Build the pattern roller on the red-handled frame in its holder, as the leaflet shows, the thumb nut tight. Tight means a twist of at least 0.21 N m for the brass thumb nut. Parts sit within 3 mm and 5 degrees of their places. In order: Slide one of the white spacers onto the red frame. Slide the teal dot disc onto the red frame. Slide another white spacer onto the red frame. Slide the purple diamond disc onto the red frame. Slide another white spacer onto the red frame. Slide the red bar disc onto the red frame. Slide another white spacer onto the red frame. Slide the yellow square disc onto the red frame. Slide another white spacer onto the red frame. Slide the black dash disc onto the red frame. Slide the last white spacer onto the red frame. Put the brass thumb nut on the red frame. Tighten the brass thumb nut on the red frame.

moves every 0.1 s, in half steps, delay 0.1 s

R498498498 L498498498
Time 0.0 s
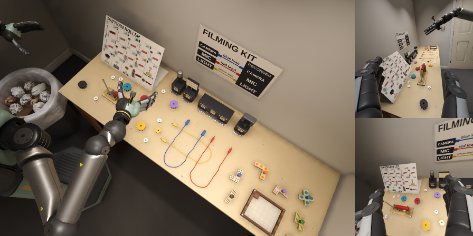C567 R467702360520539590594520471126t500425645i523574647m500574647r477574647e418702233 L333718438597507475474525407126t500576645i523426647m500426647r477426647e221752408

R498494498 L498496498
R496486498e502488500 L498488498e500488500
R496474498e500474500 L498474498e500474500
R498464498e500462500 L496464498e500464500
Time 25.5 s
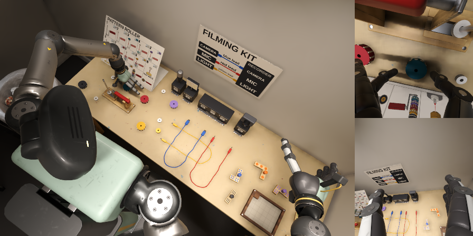C567 R603657283538539584586520453126t500425645i523574647m500574647r477574647e528657169 L434798425507600497411508544067t500543642i523398630m500458643r477398630e383676395

hold
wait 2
L498506502
L498512506
L498518504
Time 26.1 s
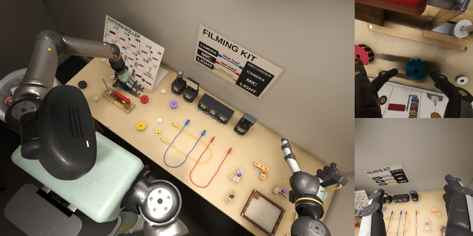C567 R603657283538539584586520453126t500425645i523574647m500574647r477574647e528657169 L434798426507600497411508544067t500543642i523398630m500458643r477398630e383677395

L498520502t500498497m500502497r500499499
L500522502t500494492m500506493
L500520500t500491488m500508489
L498512500t500490490m500509491
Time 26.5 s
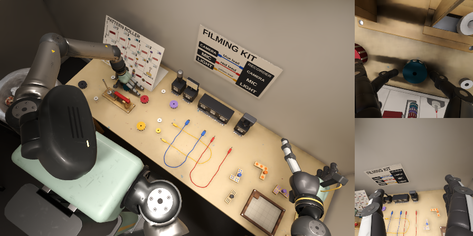C567 R603657283538539584586520453126t500425645i523574647m500574647r477574647e529657169 L434803426507600497411508544062t500541639i523398630m500461640r477399630e386680395

L498506498t500492493
L498502498t500496501m500501501
Lt500503508i500501501m500505501r500500499
L498500500t500503509i500505504m500510499r500503503
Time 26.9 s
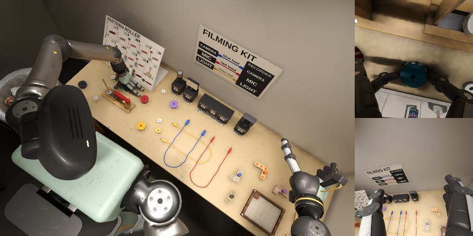C567 R603657283538539584586520453126t500425645i523574647m500574647r477574647e528657169 L434805426507600497411508544050t500533630i523398630m500465633r477399631e386681394

Lt500501506i500507506m500511497r500506505
L498500500t500497502i500506505m500510494r500507505
L496500500t500494496i500506505r500507505
L496494500i500507505r500506504
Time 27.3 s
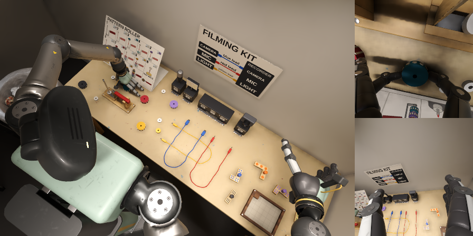C567 R603657283538539584586520453126t500425645i523574647m500574647r477574647e529657169 L434804426507600497411507544049t500536637i523403634m500470632r477405636e386681395

L496476500498498500500t500493495m500506498r500507504
L494452498500494498500r500506504
L488420493500484498500i500504502r500506503
L480394491500472500500i500504502r500505503
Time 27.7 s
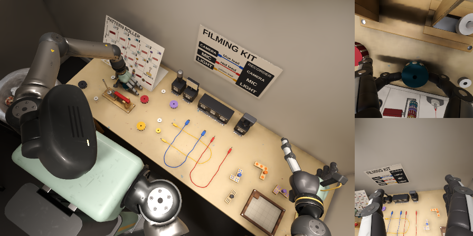C567 R603657283538539584586520453126t500425645i523574647m500574647r477574647e528657169 L434800427507600497410508543049t500536634i523410639m500469631r477413641e383678395

L474386491500464500500i500504502e438438491
L470384491500456500500t500494499i500505503r500503502
L468386489498452500500
L468394489498450502500i500504502m500507499r500501500
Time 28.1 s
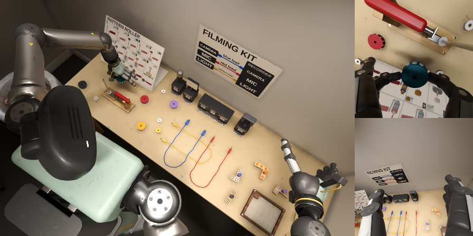C567 R603657283538539584586520453126t500425645i523574647m500574647r477574647e528657169 L429776425508600500402508518049t500536634i523415642m500469631r477418644e369665392

L466416489498448502500
L465442486500446500500
L463464486500444500500i500502501r500502500e463486480
L465480486498446500500e469494483
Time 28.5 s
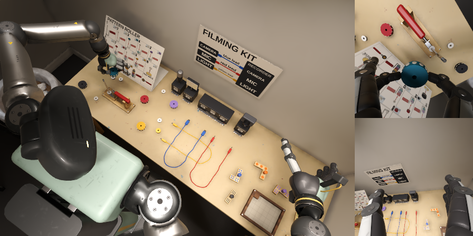C567 R603657283538539584586520453126t500425645i523574647m500574647r477574647e529657169 L422758422508600502403508479049t500535634i523419644m500469631r477419644e356660387

L465490486498444500500e471502483
L465494486500444500500
L467496487500446500500
L465500486500444500500
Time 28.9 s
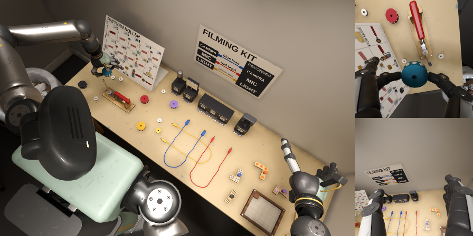C567 R603657283538539584586520453126t500425645i523574647m500574647r477574647e529658169 L415755420507600505420508441049t500536634i523421645m500469631r477422644e349660383

L465500486500444500500
L467500487500446500500
L467500487498446500500
L467504487500446500500
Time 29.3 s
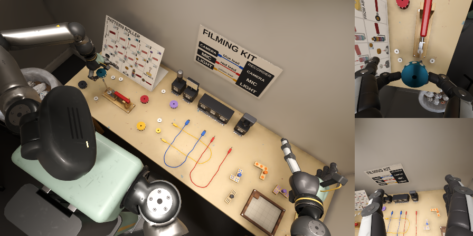C567 R603657283538539584586520453126t500425645i523574647m500574647r477574647e529657169 L407755417504600507451508414049t500535634i523421645m500469631r477422644e343661379

L470510489500452500500
L474514489500462500500
L480516491500472500500e494500494
L486516493500480500500
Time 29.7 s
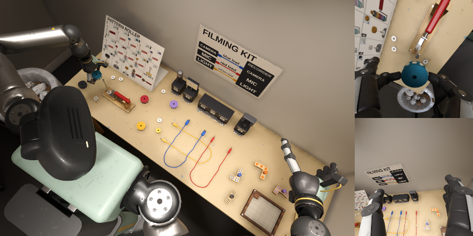C567 R603657283538539584586520453126t500425645i523574647m500574647r477574647e529657169 L401757415501600508484508402049t500535634i523421645m500469631r477422644e339663376

L494512496
L498510498
L500502500500500500500
hold
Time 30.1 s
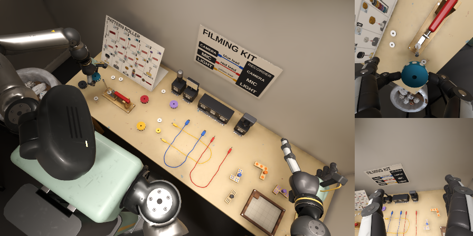C567 R603657283538539584586520453126t500425645i523574647m500574647r477574647e529657169 L399760414501600508493508401049t500535634i523421645m500469631r477422644e339663376

L500498498
hold
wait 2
L508498498
L518498497
